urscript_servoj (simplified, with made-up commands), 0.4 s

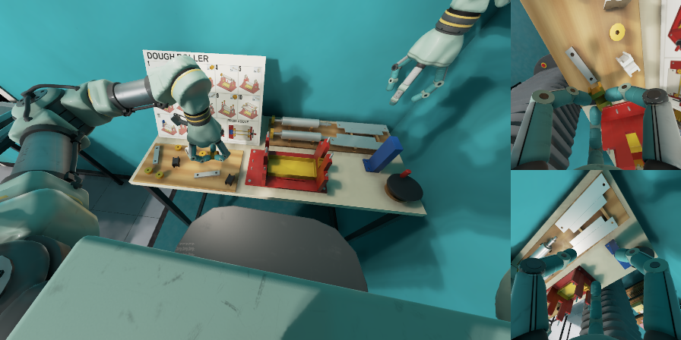R joints 117 30 -122 53 -97 110 -42, 621 -318 229, 1 0 -100, -92 -40 -1, 65, tips 0 -41 147, 35 21 147, -35 21 147. L joints 82 48 -76 125 -132 122 49, 405 204 90, 0 -2 -100, 97 25 -1, 20, tips 0 23 133, 12 -8 131, -14 -9 131. Torso joints 308. Base. Camera 97 13 511, 56 10 -83, 18 -98 0
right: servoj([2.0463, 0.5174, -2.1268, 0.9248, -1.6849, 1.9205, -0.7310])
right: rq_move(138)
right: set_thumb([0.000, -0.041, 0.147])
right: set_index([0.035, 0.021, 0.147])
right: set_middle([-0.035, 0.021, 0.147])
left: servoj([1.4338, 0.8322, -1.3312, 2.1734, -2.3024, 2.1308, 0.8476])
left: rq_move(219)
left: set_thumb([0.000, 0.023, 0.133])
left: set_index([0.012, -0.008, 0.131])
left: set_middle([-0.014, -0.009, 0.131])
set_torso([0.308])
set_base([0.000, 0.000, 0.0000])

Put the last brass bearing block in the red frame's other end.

right: servoj([2.0468, 0.5184, -2.1265, 0.9263, -1.6848, 1.9202, -0.7301])
left: servoj([1.5936, 0.6367, -1.4379, 2.0563, -2.1802, 2.0465, 0.2128])
left: rq_move(245)
left: set_thumb([0.000, 0.016, 0.129])
left: set_index([0.011, -0.004, 0.129])
left: set_middle([-0.010, -0.003, 0.128])
set_base([0.000, 0.000, 0.0001])
